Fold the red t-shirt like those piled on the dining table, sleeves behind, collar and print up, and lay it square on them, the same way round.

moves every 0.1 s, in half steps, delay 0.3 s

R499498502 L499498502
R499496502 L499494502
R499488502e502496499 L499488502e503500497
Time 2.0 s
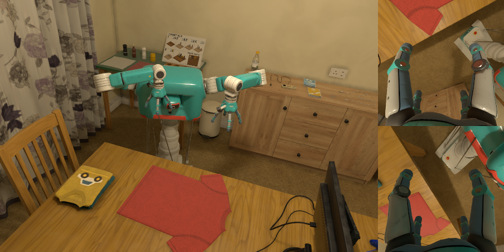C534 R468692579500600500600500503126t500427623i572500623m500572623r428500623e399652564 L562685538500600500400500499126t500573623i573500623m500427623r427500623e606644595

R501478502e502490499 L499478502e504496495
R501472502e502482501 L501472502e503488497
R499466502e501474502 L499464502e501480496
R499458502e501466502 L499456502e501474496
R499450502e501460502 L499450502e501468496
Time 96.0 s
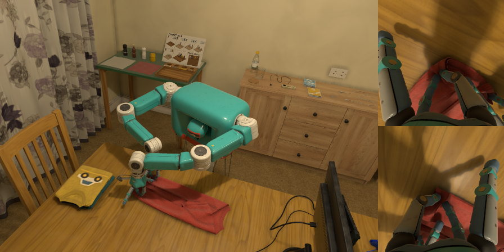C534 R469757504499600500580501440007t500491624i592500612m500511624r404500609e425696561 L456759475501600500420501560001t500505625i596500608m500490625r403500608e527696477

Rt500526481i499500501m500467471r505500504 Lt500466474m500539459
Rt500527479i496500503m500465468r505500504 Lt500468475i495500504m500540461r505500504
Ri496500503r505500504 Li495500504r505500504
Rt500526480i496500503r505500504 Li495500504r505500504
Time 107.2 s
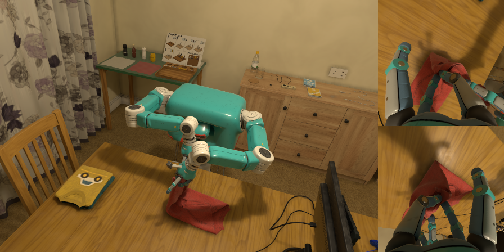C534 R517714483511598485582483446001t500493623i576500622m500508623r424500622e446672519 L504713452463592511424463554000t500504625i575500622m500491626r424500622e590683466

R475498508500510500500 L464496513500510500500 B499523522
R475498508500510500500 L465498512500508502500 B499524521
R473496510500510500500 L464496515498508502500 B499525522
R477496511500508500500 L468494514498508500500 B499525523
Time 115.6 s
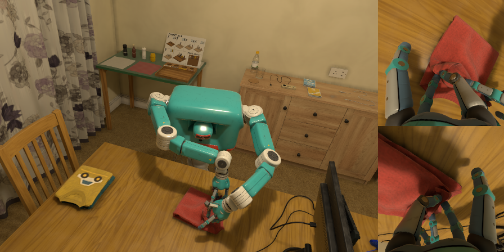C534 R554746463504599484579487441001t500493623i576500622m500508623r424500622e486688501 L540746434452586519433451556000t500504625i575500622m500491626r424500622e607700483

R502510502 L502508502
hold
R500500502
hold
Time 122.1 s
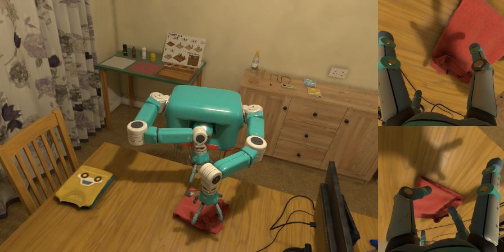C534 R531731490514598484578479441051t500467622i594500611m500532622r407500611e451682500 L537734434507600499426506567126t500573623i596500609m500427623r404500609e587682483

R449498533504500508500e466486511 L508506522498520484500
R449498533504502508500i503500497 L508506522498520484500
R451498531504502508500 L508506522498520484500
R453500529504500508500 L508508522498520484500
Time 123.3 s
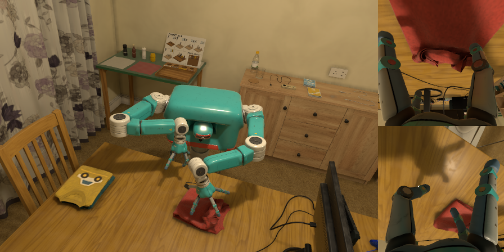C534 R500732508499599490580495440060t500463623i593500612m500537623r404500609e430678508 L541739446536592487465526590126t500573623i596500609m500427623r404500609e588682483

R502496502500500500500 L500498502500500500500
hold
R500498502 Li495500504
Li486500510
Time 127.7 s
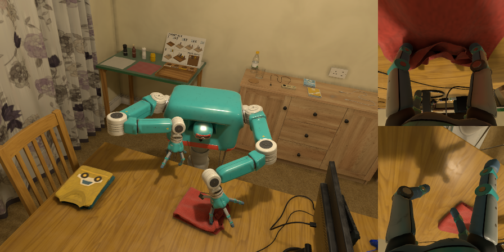C534 R496732510496599490580497440060t500463623i593500612m500537623r404500609e426678509 L559750442539591485472528592126t500573623i573500623m500427623r404500609e602685482

hold
hold
hold
hold
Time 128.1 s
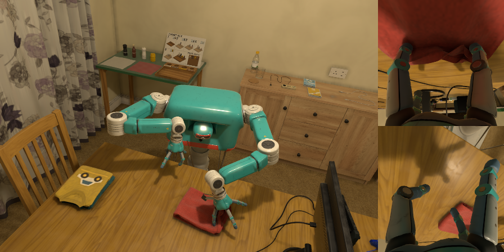C534 R496732510496599490580497440060t500463623i593500612m500537623r404500609e426678509 L562750440539591485472528592126t500573623i573500623m500427623r404500609e604685482

hold
hold
hold
hold
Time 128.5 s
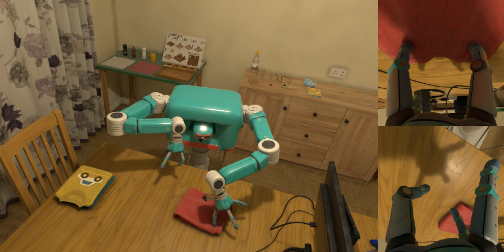C534 R496732510496599490580497440060t500463623i593500612m500537623r404500609e426678509 L563751440539591485472528592126t500573623i573500623m500427623r404500609e604685482

hold
L502478502500496502500t500494500i523500485m500506500
L502460502498494504500t500488500m500512500
L500452502498490506500i520500487m500512500
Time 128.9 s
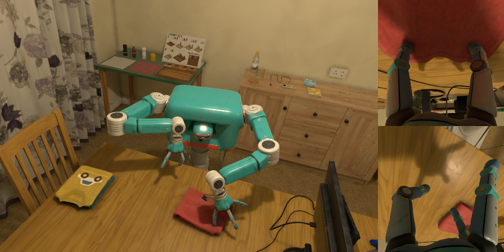C534 R496732510496599490580497440060t500463623i593500612m500537623r404500609e426678509 L563750440539591485472528592126t500573623i573500623m500427623r404500609e604685482

L500456502498488508500t500492500m500511500
L500460500498484510500m500511500
L500468500498482510500t500496500m500511500
L500472498500480510500t500496500m500511500
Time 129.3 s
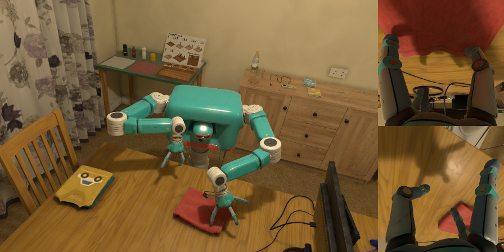C534 R496732510496599490580497440060t500463623i593500612m500537623r404500609e426678509 L563744440538591486467528590112t500563623i593500611m500438624r404500609e606681482

L500472496500480508500t500494500m500511500
L498474494500478510500t500492500m500511500
L498478494500478510500t500491500m500512500
L498482494500480510500t500491500m500505500
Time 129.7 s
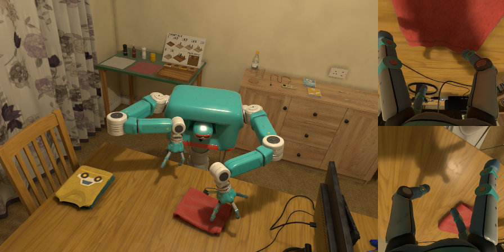C534 R496732510496599490580497440060t500463623i593500612m500537623r404500609e426678509 L563738440533594489454526585094t500557624i596500608m500450623r404500609e607678482

L498484492498482508500t500492500m500505500
L498486492498482508500t500492500m500504500
L496490492500482508500t500490500
L496494492500484508500t500496499m500507498
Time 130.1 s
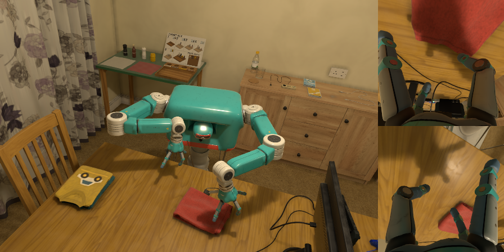C534 R496732510496599490580497440060t500463623i593500612m500537623r404500609e426678509 L562734438527596494439522577073t500548624i596500608m500462624r404500609e608677482

L498496494500488506500t500488497i496500503m500519494r504500503
L498496498t500497499i499500500m500503499r499500500
L498496500498498500500t500498500i501500499m500495501
hold
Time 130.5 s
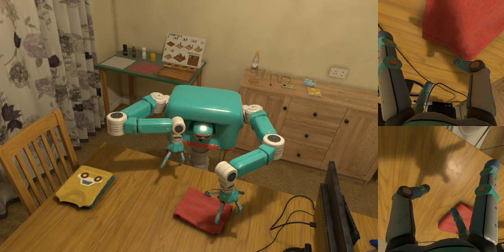C534 R496732510496599490580497440060t500463623i593500612m500537623r404500609e426678509 L561732436522597497429518568059t500538624i596500608m500466623r404500609e607677482

L500498502500500500500i502500499
L502498502
B500500499
B500500490
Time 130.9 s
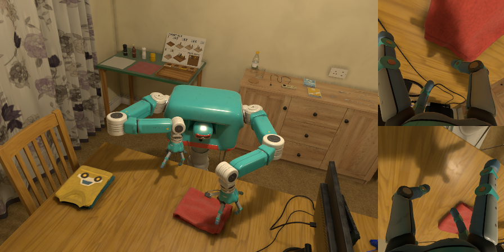C534 R496732510496599490580497440060t500463623i593500612m500537623r404500609e426678509 L561732435522598497427518566053t500534623i596500608m500468622r404500609e607677482

B500500474
L498496502 B500500456
R498498504 L496496502 B500498444
R498498502 L496498500 B500496440
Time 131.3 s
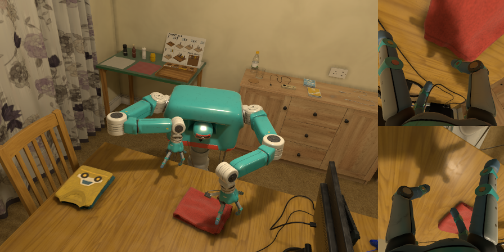C534 R496732510496599490579497439060t500463623i593500612m500537623r404500609e426678510 L560732435521598497427518566055t500534623i597500608m500465623r404500608e606677482

B500494441
B500492448
B500490462
B500488480
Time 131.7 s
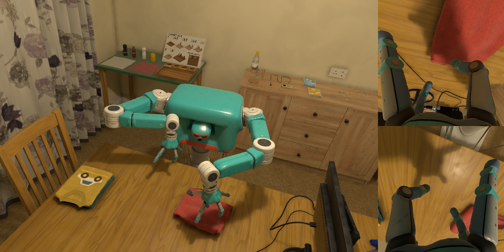C534 R487732517495599491569497428060t500463623i593500612m500537623r404500609e418678527 L539732433521598494438518576055t500534623i596500608m500465623r404500608e591677472

hold
R502496501 L507494502
hold
hold
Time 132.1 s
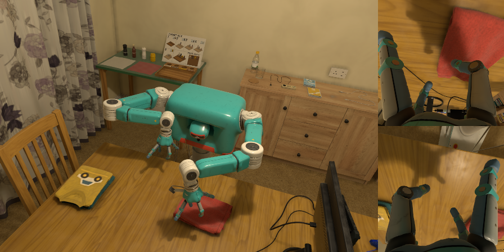C534 R481732522494599491560497420060t500463623i593500612m500537623r404500609e414678541 L523732433520598492447518583055t500534623i596500608m500465623r404500608e579677465

hold
hold
R510498491499498498500t500505500m500495500 L498498507500498500500 B500500500
R517500479499494498500 L492498510501494502500t500495499i499500501m500508498r501500501
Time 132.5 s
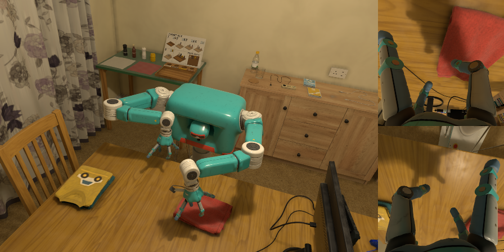C534 R481732522494599491560497420060t500463623i593500612m500537623r404500609e414678541 L523732433520598492447518583055t500534623i596500608m500465623r404500608e580677465

R524500473499492498500t500501500m500499500 L489498513502492501500t500498500i499500500m500503500r500500501
R527500468499492496500t500506499i503500498m500490498r501500501 L489500513502492501500t500493499i499500501m500510498r502500501
R530502465497492497500t500500501i504500497m500499500r499500500 L486502516501490502500t500501501i500500499m500499501r500500499
R530504463497492497500t500505499i503500498m500492498r501500501 L486502518501490502500t500494499i501500499m500508498r501500501
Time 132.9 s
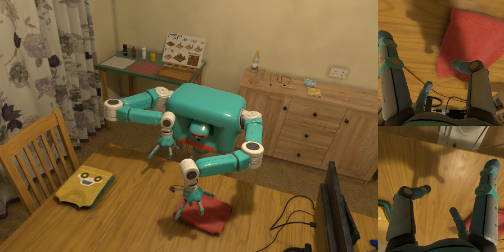C534 R483732520495599491562496421054t500467623i593500612m500534623r404500609e415678540 L523732434520598492446517582054t500534623i596500608m500466623r404500608e580677466

R533506462499490496500t500499501i502500498m500502501r500500499 L484504519502490501500t500502501i503500498m500496502r498500498
R535506460499490496500t500499500 L482506517502488501500i502500498m500497501r498500498
R536508457497490497500m500504501r498500498 L482508517502488501500i503500497r497500497
R536508457497490495500 L482508519502488501500i501500499
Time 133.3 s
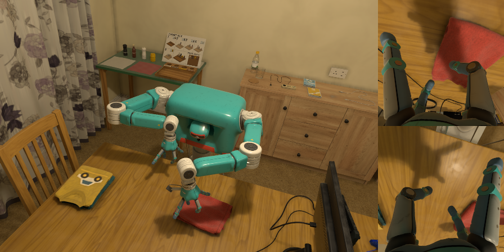C534 R489733513498599490566494425047t500469623i595500610m500529623r404500608e420680535 L520733437519598495440516578045t500530623i594500611m500472622r407500611e578678466

R537510459498488494500 L480510520503488503500t500501500i501500499r498500498
R537510459498488494500 L478510520501488504500m500499500
R536512457499492496500r497500497 L480512518501490502500
R537512459499496496500 L480512518500492500500r498500498
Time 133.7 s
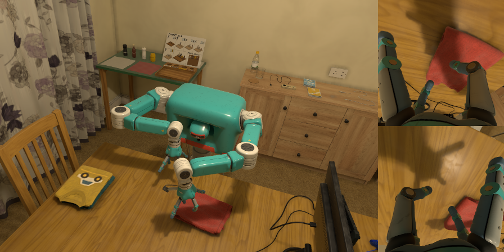C534 R497735503502599489571491430049t500468623i596500609m500531623r406500611e427683530 L516735441518598499433514573048t500531623i596500609m500469623r407500611e574680467

R535514462497496497500r498500498 L480514518500492500500r498500498
R533516462 L480516518499494502500
R534518464499496498500 L479518516499496502500r498500498
R533516467499496496500 L481518515500496500500
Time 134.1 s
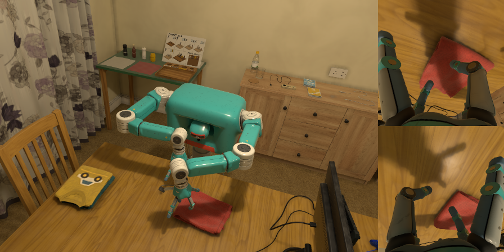C534 R504738494506599489575488435050t500468623i596500608m500532623r406500610e434686525 L511738444517599501428512568050t500532623i596500608m500468623r408500612e571682468

R529516470 L481516515500494500500
R526516472499498498500r498500498 L483514513
R524514475499498498500 L485514512499496502500r496500497
R520512480499498498500 L488512509
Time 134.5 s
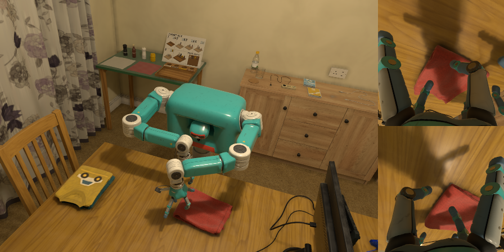C534 R512742486508599489577487437050t500468623i596500608m500532623r406500611e442689522 L507742448516599501425512565050t500532623i596500608m500468623r410500614e567684469

R512506491r498500498 L492506508
Lr497500497
R501498502498500499500 L501498502r497500497
Rr498500498 Lr497500497
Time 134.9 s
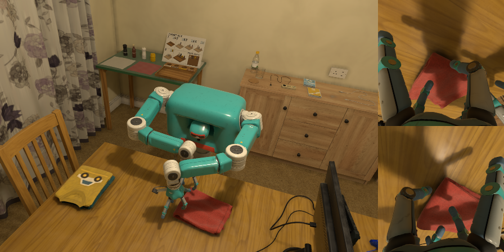C534 R516746480510599489577486438050t500468623i596500608m500532623r407500611e448691520 L503746450515599501423511562050t500532623i596500608m500468623r408500613e564686470

R500498500500500500500 Lr498500498
Rr498500498
Rr495500496
Lr498500498
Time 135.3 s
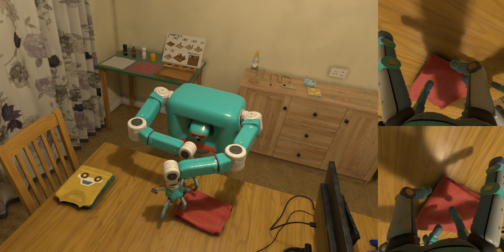C534 R517747480511599488577484439050t500468623i596500608m500532623r408500612e448692520 L503746451515599501423511563050t500532623i596500608m500468623r407500612e564686471

R501502502 L501502502r498500498
R501506504 L501508502r498500498
R501512504 L501514502
R501514502 L501514502
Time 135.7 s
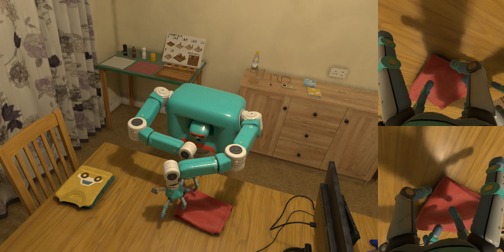C534 R517747480510599488578485439050t500468623i596500608m500532623r407500611e448691520 L503746451515599501423511563050t500532623i596500608m500468623r408500613e564686471

R499516502 L501516502
R499516502 L499516502
R501516504 L499518504
R501516504e500504500 L499518504
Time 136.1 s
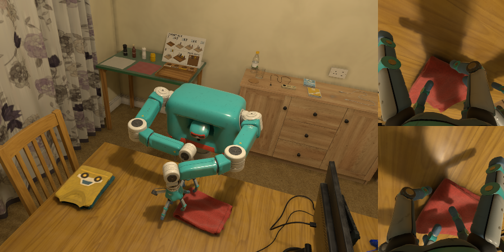C534 R517749480510599489578485439050t500468623i596500608m500532623r404500609e448693520 L503749451515599501423511562050t500532623i596500608m500468623r410500614e564688471

R501516502 L501516504
R499514502 L501514504
R501512504 L499512502
R501510504 L499510502
